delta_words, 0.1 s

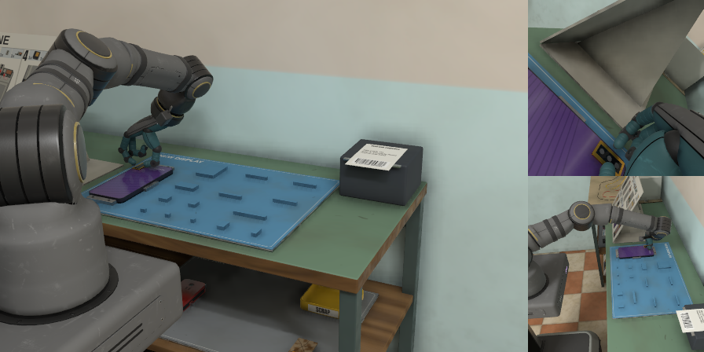R -255 443 1196, -7 100 -6, -90 -4 42, 10, tips 15 24 91, 15 56 92, 6 36 61. Base. Camera 1278, -1 36 93, 100 3 0

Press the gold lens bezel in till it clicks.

R right 1 up 2 open 1t500500500i500500500m500500501 B500500500
